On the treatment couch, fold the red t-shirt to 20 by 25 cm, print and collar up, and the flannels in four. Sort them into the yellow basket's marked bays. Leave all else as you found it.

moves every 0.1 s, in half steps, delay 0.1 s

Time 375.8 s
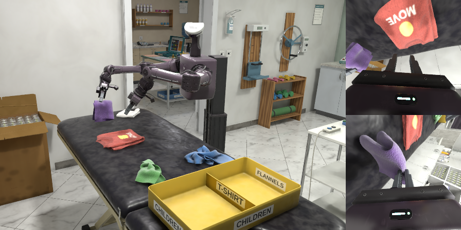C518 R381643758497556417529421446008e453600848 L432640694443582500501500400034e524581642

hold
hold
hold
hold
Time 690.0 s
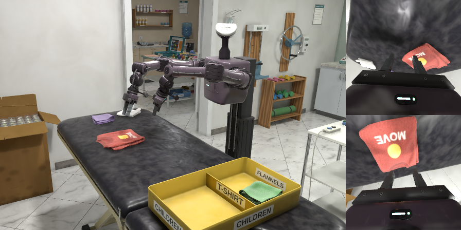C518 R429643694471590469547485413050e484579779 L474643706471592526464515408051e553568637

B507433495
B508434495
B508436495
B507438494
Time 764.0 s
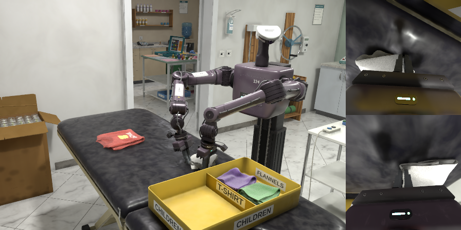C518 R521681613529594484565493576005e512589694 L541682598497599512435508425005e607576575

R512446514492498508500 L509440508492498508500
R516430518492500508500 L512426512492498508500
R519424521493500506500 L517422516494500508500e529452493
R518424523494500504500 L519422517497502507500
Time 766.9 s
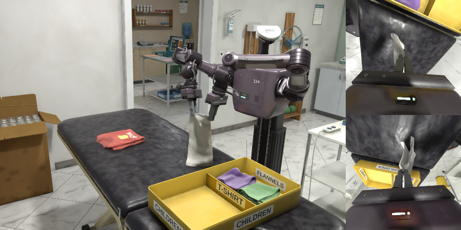C518 R526617618511593466571517569004e514557717 L544617600478597500430484431004e630543576

R466442462495504507500e519468467 L465440461498506506500
R464442458495504507500e519474460 L463442456497504507500
R462442457495506507500e524466458 L461442455497504507500
R466442457493506506500e531460459 L463442456497504507500
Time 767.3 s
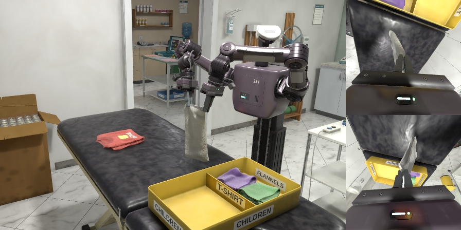C518 R518604610507593463572521566004e519549711 L536604591473596499428479434004e629539581

R469442461493504506500e531466459 L466442457495504507500
R472446464495504507500 L470448463497504507500
R475452467495502507500 L473454467497504507500
R481464472496502505500 L480464472498502506500
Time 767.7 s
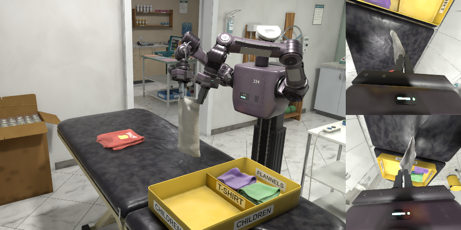C518 R510592601502591459573527563004e526541703 L527592581469595498427474437004e625536586

R486474481497502503500 L487472479498500506500
R493484491 L495484491
L501494498
hold
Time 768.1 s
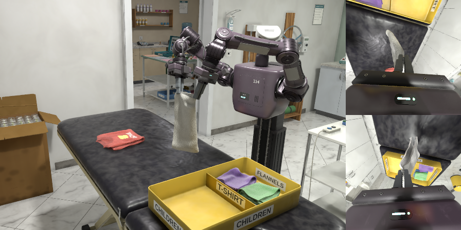C518 R507586596500591457573529562004e529539697 L524586576465594497427471438004e622535589

R503500503
hold
hold
hold
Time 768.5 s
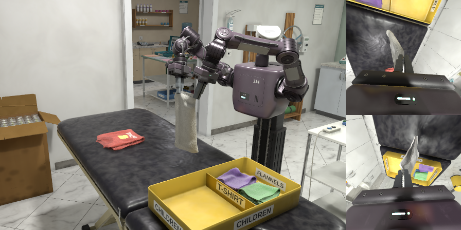C518 R507586596500590457573529562004e529539698 L524586576465594497427471438004e622535589

R503500503 L503500503
hold
hold
hold
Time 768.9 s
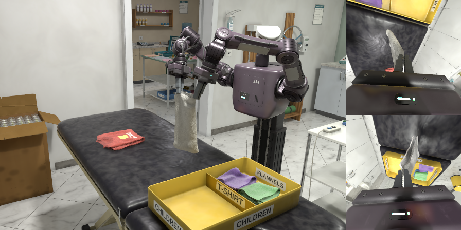C518 R507586597500590457573529562004e529539698 L523586577465594497427471438004e622535589

hold
hold
hold
hold
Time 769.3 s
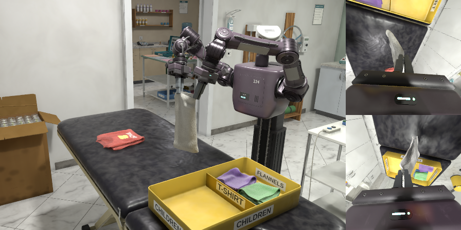C518 R507586597500590457573529562004e529539698 L523586577465594497427471438004e622535589

hold
hold
hold
hold
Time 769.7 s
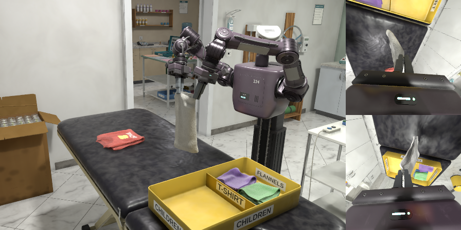C518 R507586597500590457573529562004e529539698 L523586577465594497427471438004e622535589

hold
hold
hold
hold
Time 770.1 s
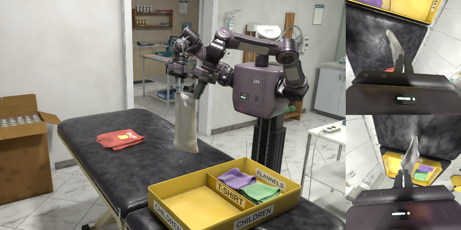C518 R507586597500590457573529562004e529539698 L523586577465594497427471438004e622535589

hold
hold
hold
hold
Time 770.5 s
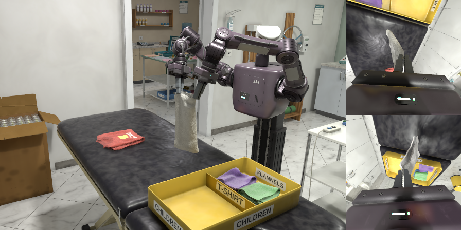C518 R507586597500590457573529562004e529539698 L523586577465594497427471438004e622535589

hold
hold
hold
hold
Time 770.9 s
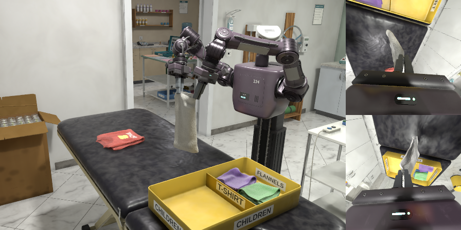C518 R507586597500590457573529562004e529539698 L523586577465594497427471438004e622535589

hold
hold
B500503499
B502511497
B504521494
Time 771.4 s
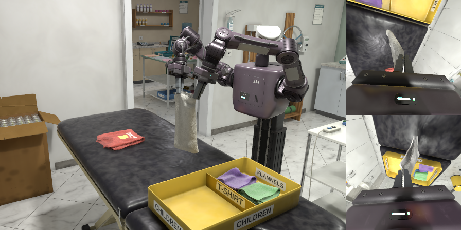C518 R507586597500590457573529562004e529539698 L523586577465594497427471438004e623535589

B505531491
B506539489
B507547486
R504498500 B509552484
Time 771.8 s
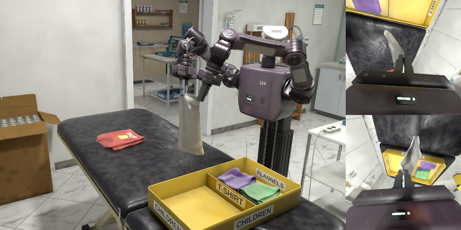C518 R512586587498590457575529560004e536539689 L528586567465594498425471440004e627535578

B509557483
B510560483
B510561482
B510561482
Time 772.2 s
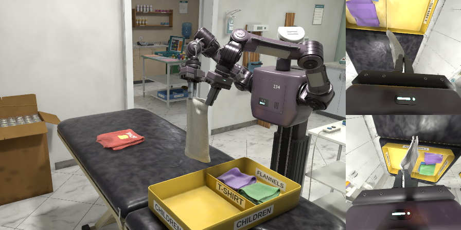C518 R520586572496590457578530555004e549540673 L535586550465594500422471444004e634535557

B510559483
B510556484
B509551485
B507545486
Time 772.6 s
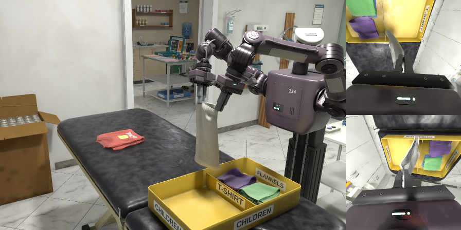C518 R528586554494591458581530551004e561539654 L542586532465594502419471448004e640535534

B506537489
B504529492
B503519494
B501509497
